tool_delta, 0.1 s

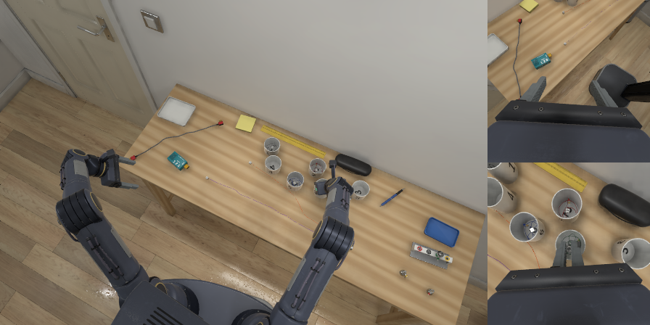R 270 1414 555, -7 90 43, 99 0 15, 9. L -455 1261 546, 60 79 14, 23 0 -97, 88. Camera 1502, -3 91 42, 100 4 0

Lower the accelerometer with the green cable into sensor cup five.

R500500505500497500497 L500500500
